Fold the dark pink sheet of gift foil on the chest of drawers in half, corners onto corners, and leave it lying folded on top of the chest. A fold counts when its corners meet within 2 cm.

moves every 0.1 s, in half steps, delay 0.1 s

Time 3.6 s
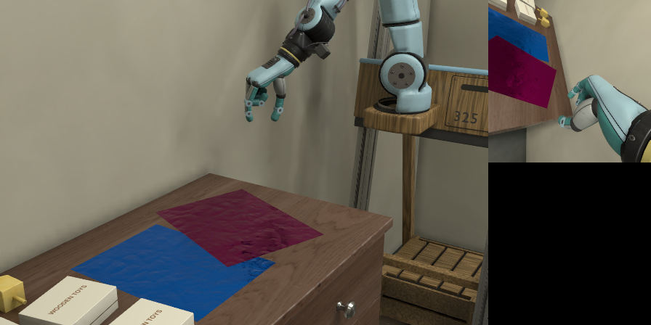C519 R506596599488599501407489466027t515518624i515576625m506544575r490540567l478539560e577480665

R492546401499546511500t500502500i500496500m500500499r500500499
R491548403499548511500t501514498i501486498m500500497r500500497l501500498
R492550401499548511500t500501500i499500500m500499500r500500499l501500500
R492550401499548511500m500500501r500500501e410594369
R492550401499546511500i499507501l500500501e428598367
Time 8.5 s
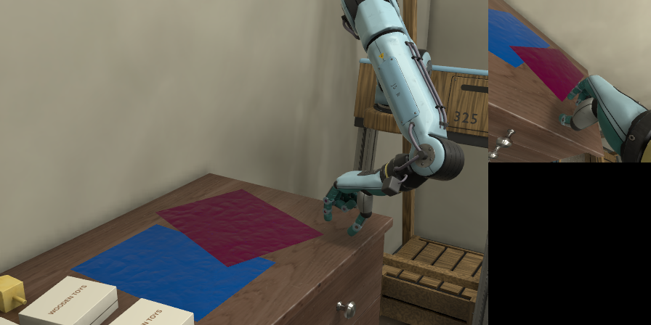C519 R544630531473595519423467555023t515521624i515573625m506544574r490540566l479539560e564533581

R587510429517508530500e654590419
R582522438516508531500e643608428
R561542458515506527500e615606450
R539552475510502521500e587594463
R516542491
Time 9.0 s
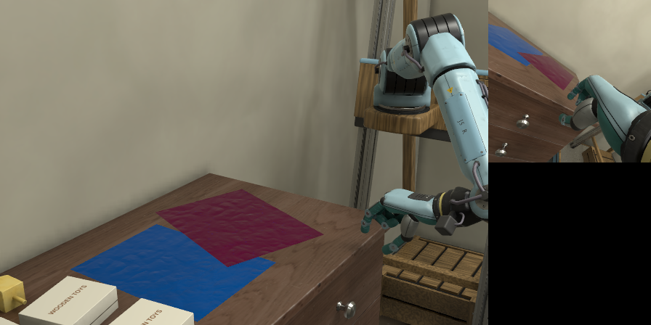C519 R559633517457584532436446555023t515521624i515573625m506544574r490540566l479539560e594551566

R506520498
hold
R500498503500500500500
R500498503
R500494503
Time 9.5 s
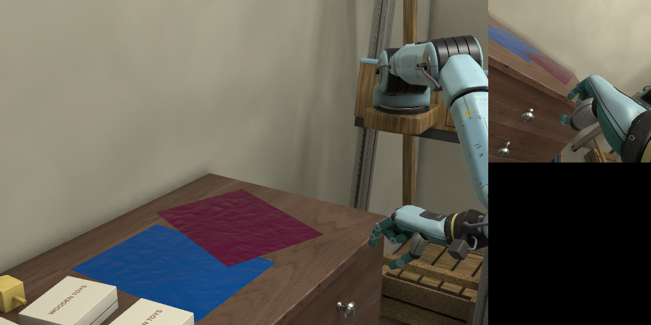C519 R562638515453581534439442554023t515521624i515573625m506544574r490540566l479539560e600559563

R492472506499492493500e509454513
R483448514500484487500e506414526
R458436528496484483500
R433444539493488482500
R409460544491496484500
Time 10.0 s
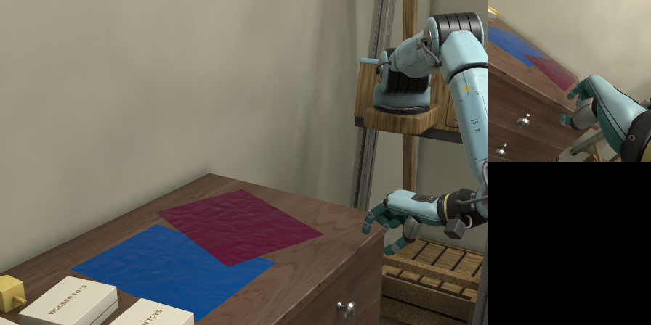C519 R557631518456585530431447550023t515521624i515573625m506544574r490540566l479539560e600548567

R397470546491498487500
R390480547491500487500
R384486549492500488500e429450540
R381492549492500488500e425460538
R381496549490500488500e425466538
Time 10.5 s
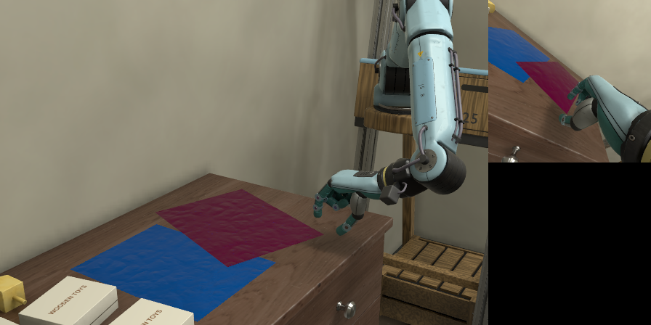C519 R535626527465591524425458551023t515521624i515573625m506544574r490540566l479539560e587532575

R387500546490500488500e430472536
R393502544490500488500
R404508542494500490500
R413510540494500492500
R427518538496500495500
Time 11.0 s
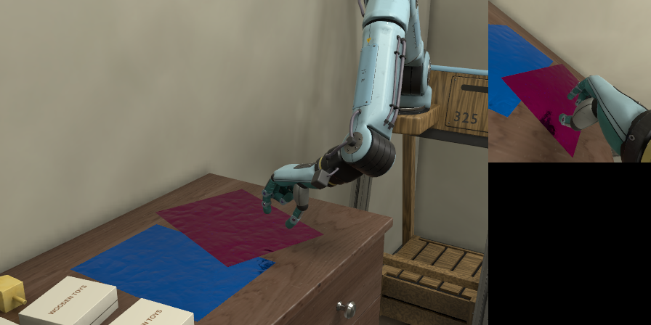C519 R511628536474595518422468554023t515521624i515573625m506544574r490540566l479539560e572526582

R440526535497500497500
R461532525
R477530517
R489520509
hold
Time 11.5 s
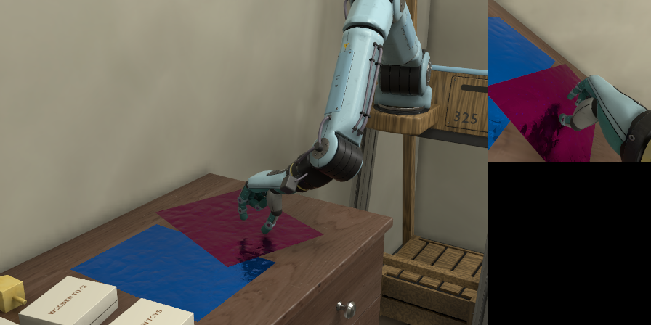C519 R501634541476596517421470554023t515521624i515573625m506544574r490540566l479539560e566528584

hold
hold
R524500498e504498499
R550502494e514494498
R575502489
R583502487t499497500
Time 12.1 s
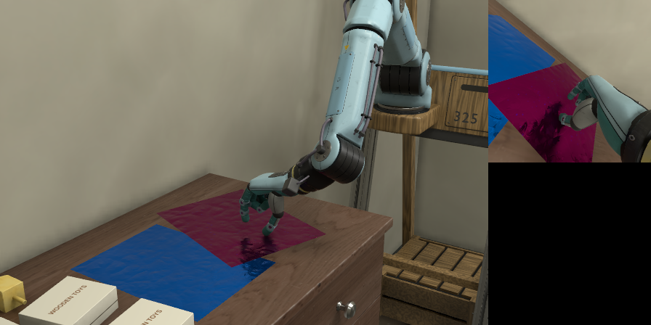C519 R505635540476596517421471554020t516523624i515573625m506544574r490540566l479539560e567528583

R592500485t499496501
R596500484t499495501
R599500484t499494501
R595500485t498493501
R589500487t498492501
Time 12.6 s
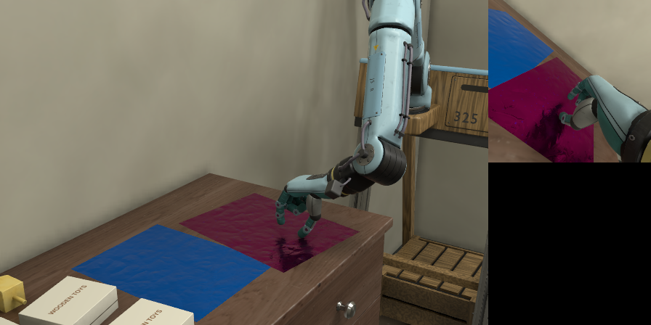C519 R522635538475595517422470554019t516524624i515573625m506544574r490540566l479539560e575526581

R582500488e532500491
R573502490t498492501
R563500491
R543490495t498492501
R526480494
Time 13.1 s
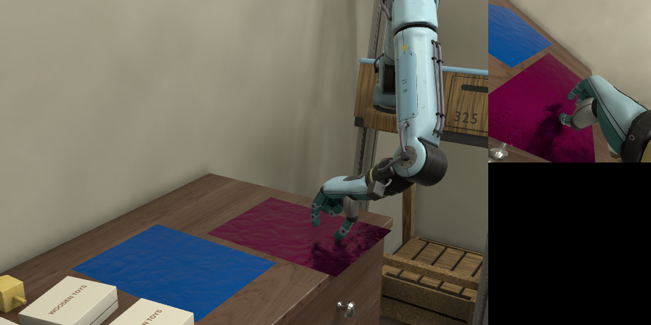C519 R539634535475595517422470554021t515522624i515573625m506544574r490540566l479539560e583525580

R524474472504504507500t499494500
R535476446508510512500t501502499
R561486427513512521500t501505499
R577496424515512527500e560600438
R587510429517508530500t501503500
